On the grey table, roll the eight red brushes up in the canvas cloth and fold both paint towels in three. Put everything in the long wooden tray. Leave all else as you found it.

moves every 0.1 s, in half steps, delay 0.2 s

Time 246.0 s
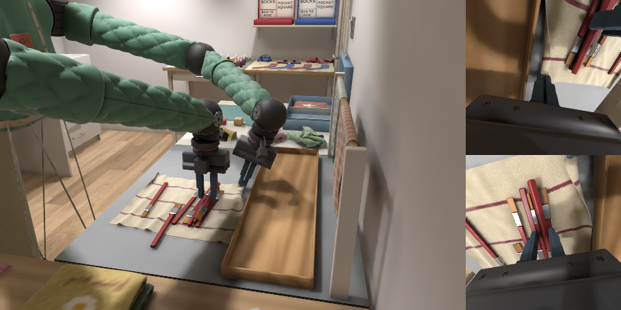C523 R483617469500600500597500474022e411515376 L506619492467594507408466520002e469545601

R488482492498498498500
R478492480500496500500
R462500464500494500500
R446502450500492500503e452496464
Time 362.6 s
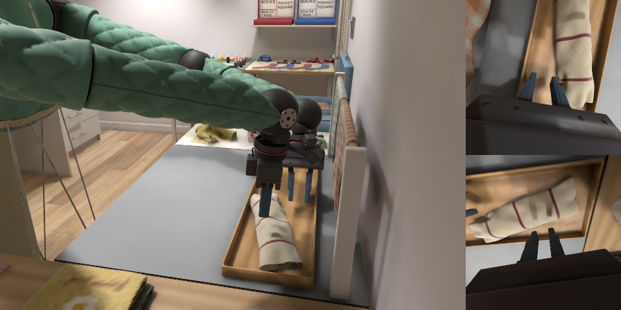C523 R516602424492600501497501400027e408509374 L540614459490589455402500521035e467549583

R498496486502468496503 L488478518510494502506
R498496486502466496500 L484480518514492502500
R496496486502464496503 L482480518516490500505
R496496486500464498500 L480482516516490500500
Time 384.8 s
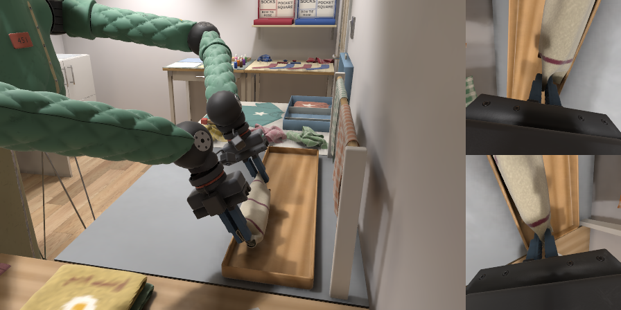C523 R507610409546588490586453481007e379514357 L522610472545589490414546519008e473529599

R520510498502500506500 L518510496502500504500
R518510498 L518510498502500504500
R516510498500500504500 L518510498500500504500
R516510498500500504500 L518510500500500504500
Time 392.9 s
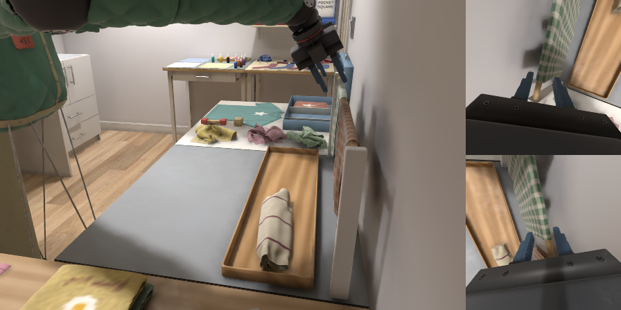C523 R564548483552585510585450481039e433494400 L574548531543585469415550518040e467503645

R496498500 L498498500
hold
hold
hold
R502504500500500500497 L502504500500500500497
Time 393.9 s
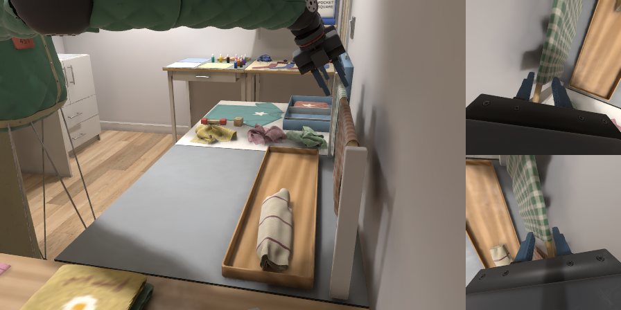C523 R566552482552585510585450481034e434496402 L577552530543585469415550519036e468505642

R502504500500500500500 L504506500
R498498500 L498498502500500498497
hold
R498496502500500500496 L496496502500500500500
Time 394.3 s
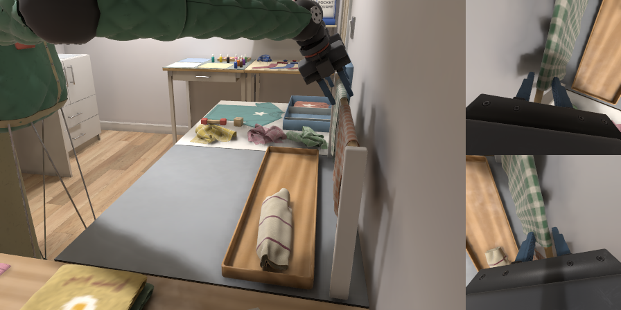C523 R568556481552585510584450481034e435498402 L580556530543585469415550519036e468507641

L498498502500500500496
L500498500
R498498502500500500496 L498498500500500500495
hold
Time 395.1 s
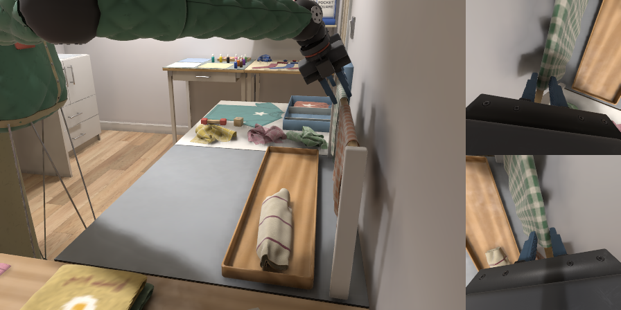C523 R569556481552585510584450481023e435498403 L580556530544585469416550519020e468507641

hold
R494500502500500500496 L496498502500500500496
hold
R494500502
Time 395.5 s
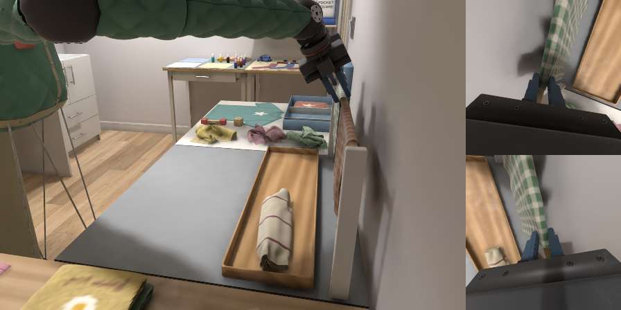C523 R569555481553584510584450481018e435498402 L580556530544585469416550519019e468507641

hold
R494500502500500502496
hold
hold
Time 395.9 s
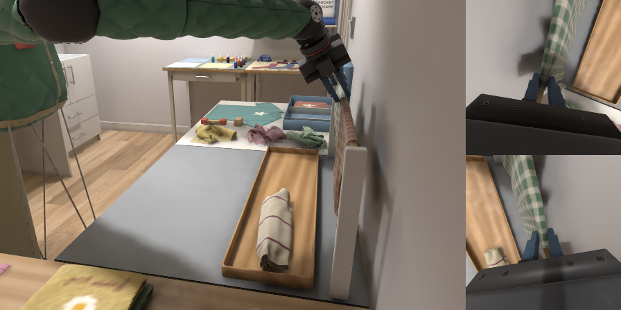C523 R569556481553584509584449481018e435498402 L580556530544584469416550519019e468507641

hold
hold
hold
hold
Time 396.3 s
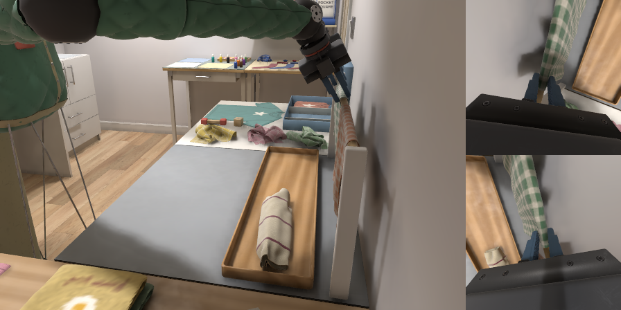C523 R569555481553584509584449481018e435498402 L580556530544584469416550519019e468507641

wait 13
R496500502
R498498500 L498496502
hold
R500496500
hold
R500494500 L496494502
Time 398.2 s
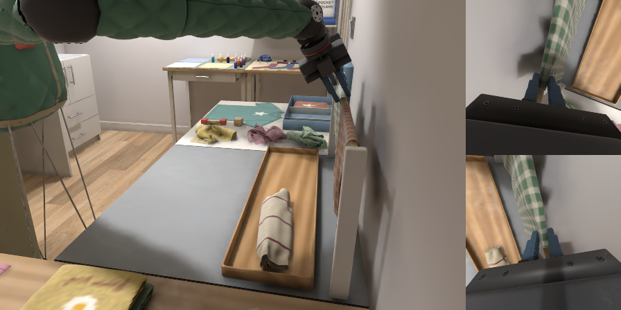C523 R569555481552585510585450481018e435498403 L580556530543585469416550519019e469507640

R498492500 L496492502
R498490502 L494490502
R496488502 L494488502
R494484502 L492486502500500500506
R494484502500500498506 L492486502
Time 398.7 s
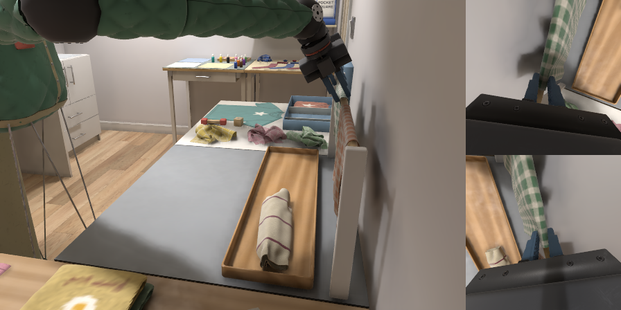C523 R569555481552585510585451481018e435497403 L580556530543585469415550519018e468506641

R494486502500500498506 L492486502500500498506
R494492502500500500506 L494492502500500500506
R496492502500500500506 L494492502500500500506
R496492500500500500506 L496492502500500500506
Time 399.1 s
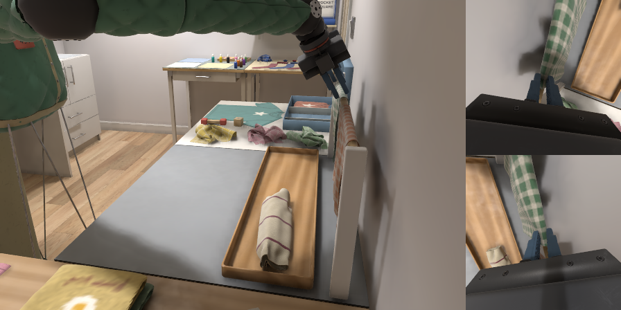C523 R568553482553585510584450481010e435497402 L578553530544584469416550519010e468505641

R494492500500500500506 L496494502500500500506
R494494502500500500506 L496496502500500500506
R496496502500500500506 L496496500500500500506
R498498502500500500506 L496496500500500500506
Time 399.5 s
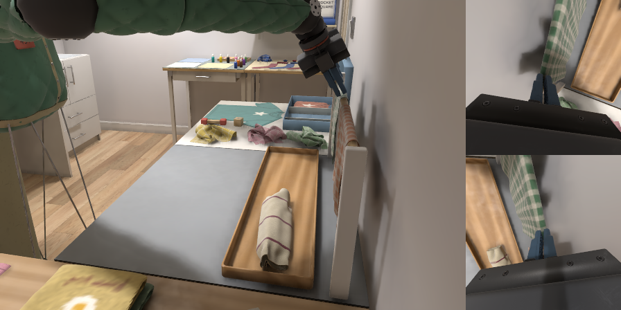C523 R567552482552585510585450481002e435496402 L578553530543585469415550519002e468505642

R496496502500500500490 L496498502500500500506
R496496502 L498498502500500500490
hold
hold
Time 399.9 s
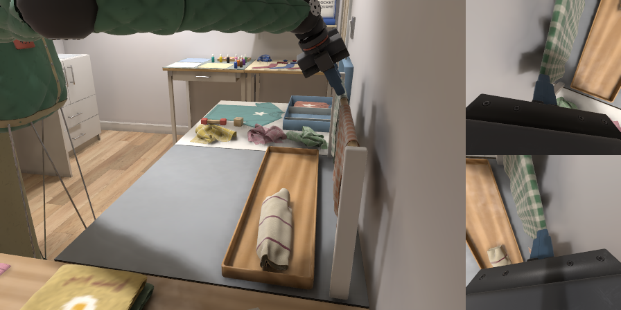C523 R567552482552585510585450481000e435496402 L578553530543585469415550519000e468505642

L496496502
hold
hold
hold
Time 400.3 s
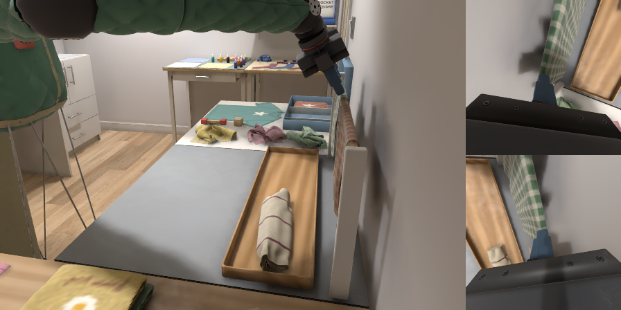C523 R567552482552585510585450481000e435496402 L578553530543585469415550519000e468505642

hold
R498496500500500500510 L498496500500500500510
R498496500500500500509 L496494500500500500509
R496494502500500502524 L496494502500500500524
L496492502500500502500
R496492502500500502524 L496490502500500504523
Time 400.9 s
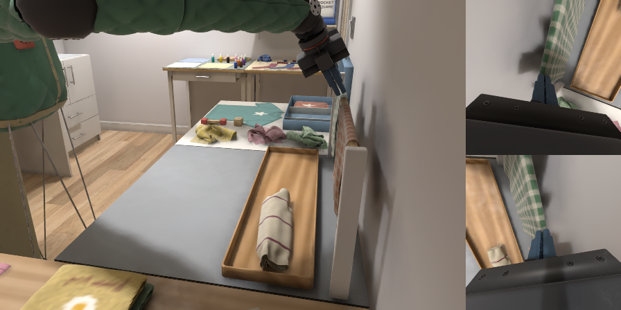C523 R567552482551585510585451481011e435496402 L578553530543585469415550519011e468505642

R496492502500500504500 L496490500502500504500
hold
R500500500502500504500 L498500500500500502500
R504508498 L502508500500500504500
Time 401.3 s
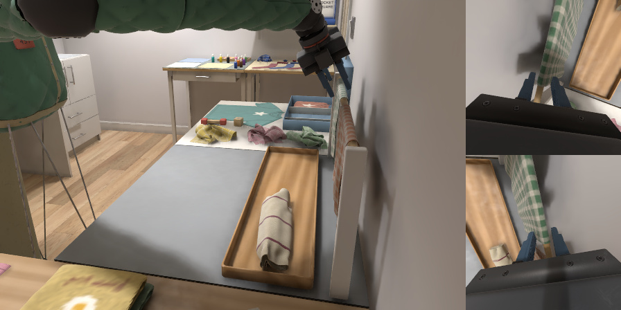C523 R567551482550586510586452481032e435496403 L578552530541586470414548519032e468504641

R508518500500500504500 L508518500
R512526500 L512526498502500504500
R514530498500500502500 L514530498
R512526496502500502500 L512528496500500502500
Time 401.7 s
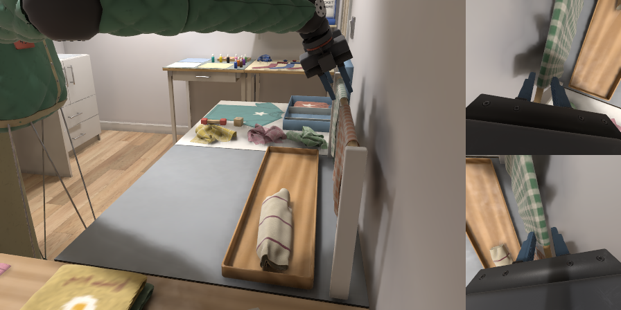C523 R569555482548587510587455481032e437498405 L580556530539587470413545519032e469506638

R508518498 L508520498
R504512498 L504512500500500500500
R500504502 L500504500
hold
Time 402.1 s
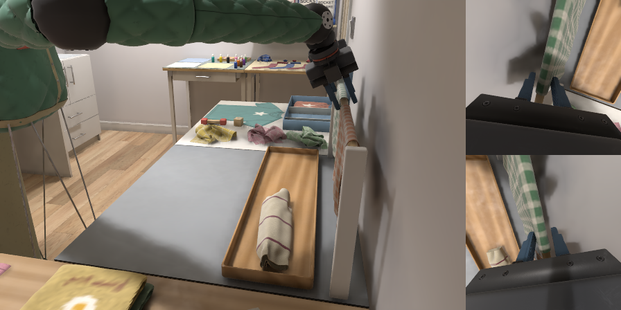C523 R572560481547588511588456481032e438501406 L582561529538588470412544519032e470509636

R498496502
R498498500500500500497 L498496502500500500497
hold
L498496502500500500497
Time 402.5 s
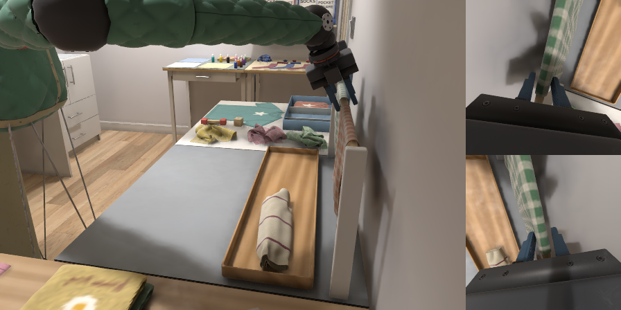C523 R572561481547588511588456481032e438501406 L582561529538588470412544520029e470509635

R498496502498500500497
hold
hold
hold
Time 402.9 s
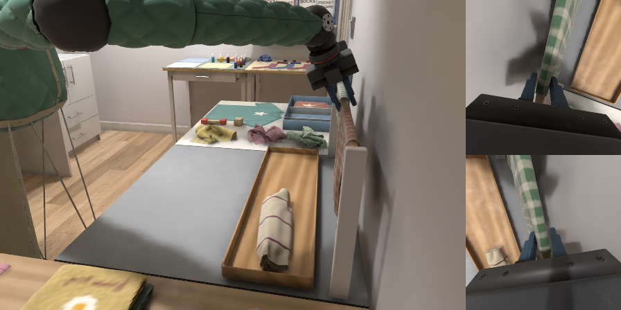C523 R572561481546588511588456481026e438501406 L582561529537588470412544520026e470509635

R498496500500500500497 L498496500500500500497
hold
R498496502500500500497 L498496500500500500497
hold
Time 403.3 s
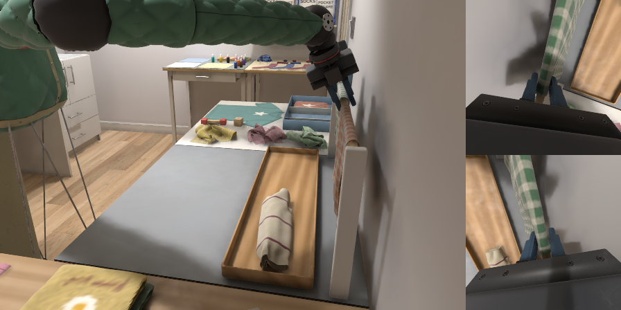C523 R572561481546588511588456481023e438501406 L582561529537588470412544520023e470509635

R498496502500500500497 L496496502500500500497
hold
L496498502500500500497
hold
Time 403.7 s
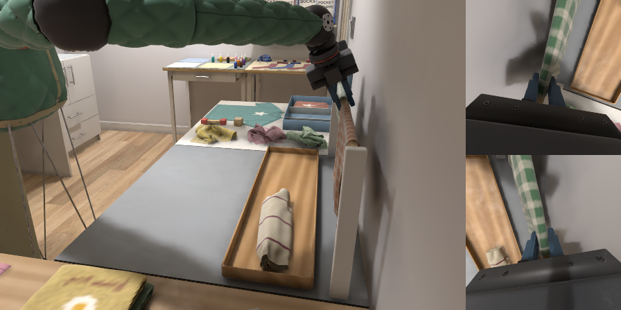C523 R572561481546588511588456481019e438501406 L582561529537588470412544520019e470509635

hold
hold
hold
hold
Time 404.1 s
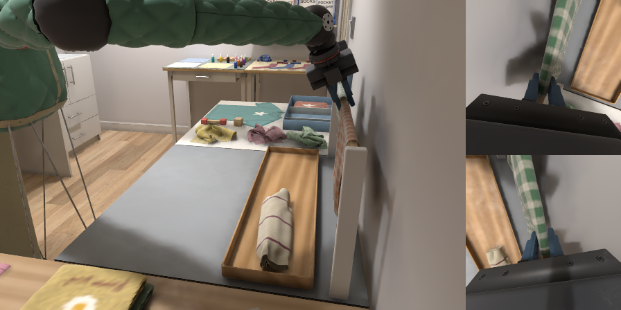C523 R572561481546588511588456481019e438501406 L582561529537588470412544520019e470509635

hold
hold
R498494500 L496496502
L496494502
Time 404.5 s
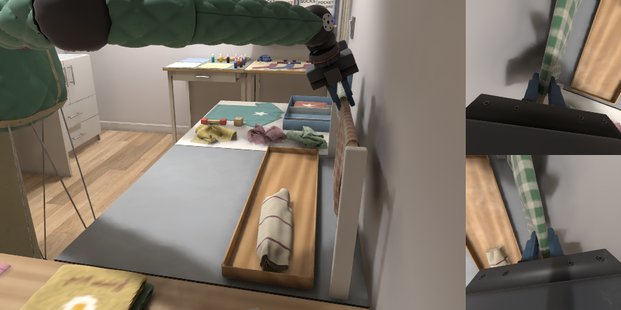C523 R572561481546588511588456481019e438501406 L582561529537588470412544520019e470509635

R496490502 L494492502
R496488502 L494490502
R494484502500500498497 L492486502
R492482502 L490482504
R492480502 L488480504
R492480502500500500500 L488480502
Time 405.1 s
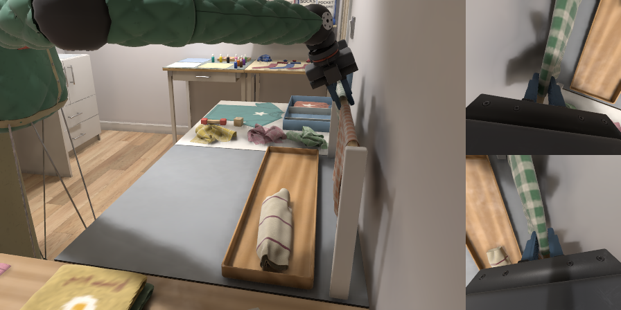C523 R571559481547588511588456481019e437500405 L582560529537588471412544520019e470508636

R492482502 L490482502
R492482502 L490484502
R494484502 L492486502
L492488502
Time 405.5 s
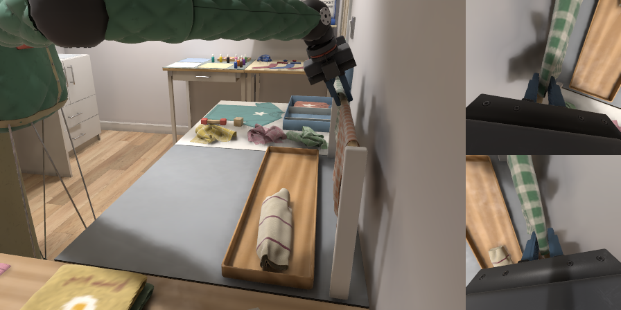C523 R570557481546588511588456481019e437499405 L581558530537588471412544520019e469507637

R496490502
hold
hold
hold
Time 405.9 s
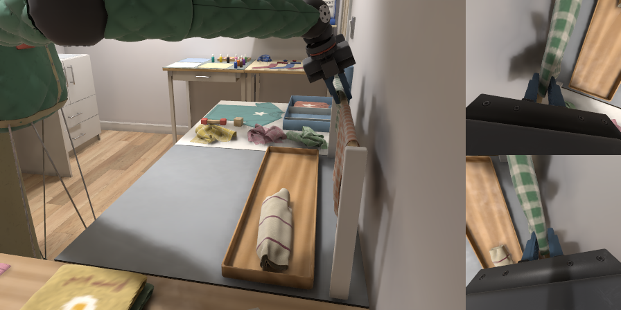C523 R569557481546588511588456481018e437499405 L580557530537588471412544520019e469507637

hold
hold
hold
hold
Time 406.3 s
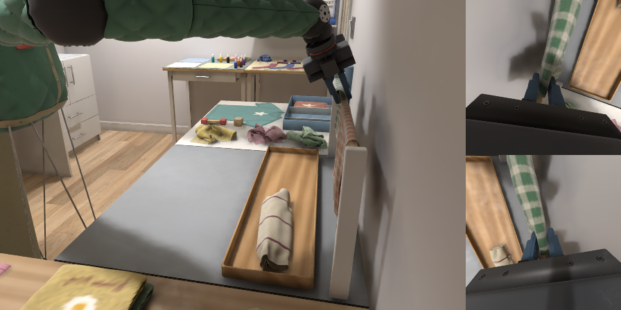C523 R569557481546588511588456481018e437499405 L580557530537588471412544520019e469507637

hold
hold
hold
hold
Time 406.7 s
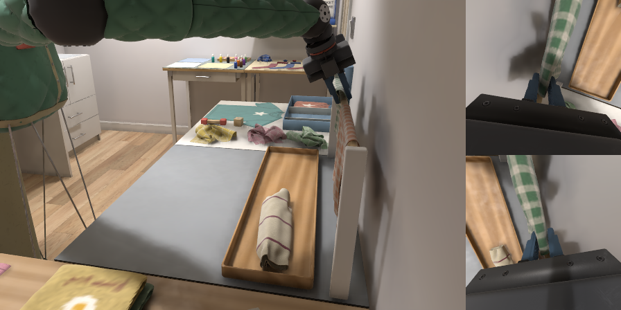C523 R569557481546588511588456481018e437499405 L580557530537588471412544520019e469507637

hold
hold
hold
hold
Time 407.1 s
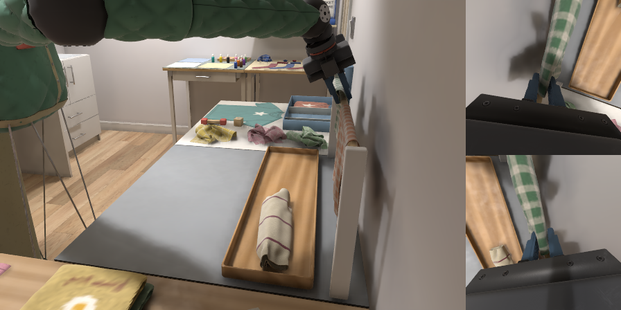C523 R569557481546588511588456481018e437499405 L580557530537588471412544520019e469507637

hold
R496494500500500500496 L494494502500500500496
R494494502500500500510 L492496502500500502510
R492496502500500502506 L492496502500500502505
R490496502500500502508 L490498504500500504509
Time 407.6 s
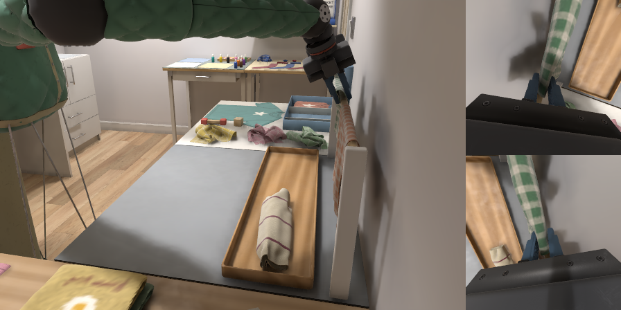C523 R569557481546588511588456481020e437499405 L580557530537588471412544520019e469507637

R490500502500500504500 L488498504500500504500
R494500502502500506500 L492500502502500506505
R496500502 L496500502502500506500
R496500502500500504500 L496500502
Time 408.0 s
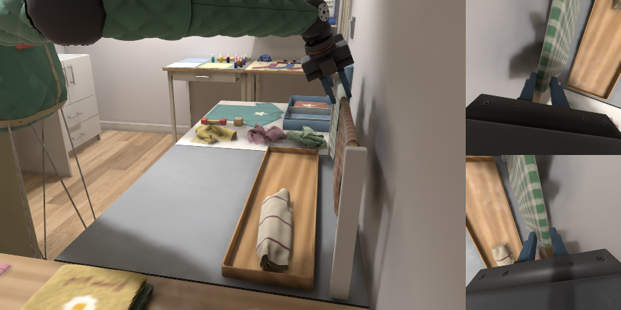C523 R568556482544589512589459480028e437499405 L579557530535589471411541520030e469507637

L496498502500500502500
hold
hold
hold
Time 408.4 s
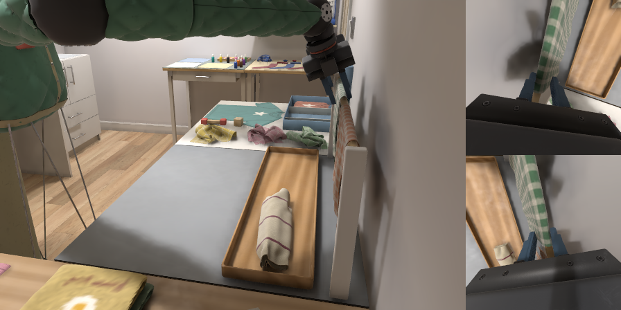C523 R568557482542590512590460480029e437499405 L579557530533590471410540520030e470507637

hold
hold
hold
hold
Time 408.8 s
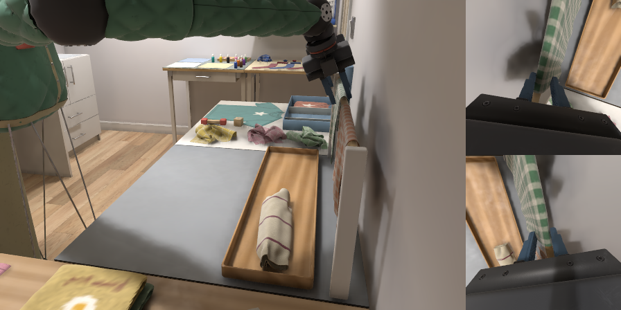C523 R568557482542590512590460480029e437499405 L579557530533590471410540520030e470507637

hold
hold
hold
hold
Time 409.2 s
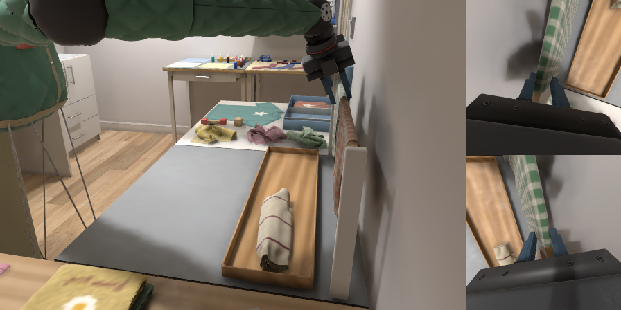C523 R568557482542590512590460480029e437499405 L579557530533590471410540520030e470507637

hold
hold
hold
hold
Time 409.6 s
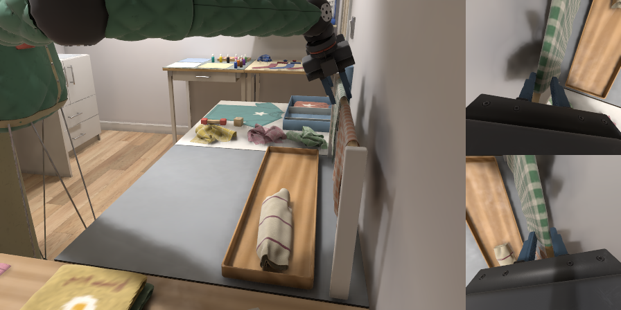C523 R568557482542590512590460480029e437499405 L579557530533590471410540520030e470507637

hold
hold
hold
hold
